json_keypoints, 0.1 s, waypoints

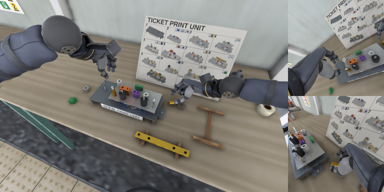R 522 -142 899, -12 60 -79, 98 19 -1, 18, tips 15 24 124, 15 70 125, 6 44 74, -10 40 67, -21 39 60. L 526 120 1040, 4 1 -100, -97 24 -4, 23, tips 14 -28 124, 24 -65 125, 6 -66 126, -10 -40 66, -22 -40 59. Base. Head 0 50. Camera 139 -11 1373, 64 1 -77, 0 -100 -1
{"right": {"points": [536.3, -213.8, 993.6, 503.4, -145.4, 898.7, 540.7, -138.3, 898.5], "thumb": [14.9, 23.8, 124.2], "index": [14.7, 70.0, 125.3], "middle": [6.5, 43.5, 74.4], "ring": [-9.8, 40.0, 66.6], "little": [-21.3, 38.8, 59.6]}, "left": {"points": [520.6, 118.6, 1160.2, 505.1, 124.8, 1039.5, 546.6, 114.4, 1041.2], "thumb": [14.4, -28.1, 123.9], "index": [24.2, -65.5, 125.3], "middle": [5.9, -66.4, 125.7], "ring": [-9.7, -40.0, 65.8], "little": [-21.8, -39.6, 59.0]}, "base": [0.0, 0.0, 0.000], "head": [0.000, 0.873]}

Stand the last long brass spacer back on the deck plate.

{"right": {"points": [537.4, -214.1, 993.5, 504.4, -145.9, 898.6, 541.9, -138.7, 898.4], "thumb": [14.6, 23.7, 124.3], "index": [15.3, 70.9, 125.2], "middle": [5.6, 43.6, 74.1], "ring": [-9.1, 40.1, 66.1], "little": [-21.0, 38.8, 59.6]}, "left": {"points": [521.6, 118.5, 1160.4, 504.9, 124.7, 1039.8, 546.6, 114.2, 1041.1], "thumb": [14.5, -28.8, 124.0], "index": [24.1, -66.3, 125.4], "middle": [5.8, -66.5, 125.7], "ring": [-9.7, -39.9, 65.5], "little": [-21.4, -39.6, 58.4]}, "base": [0.3, 0.4, 0.000], "head": [0.008, 0.868]}
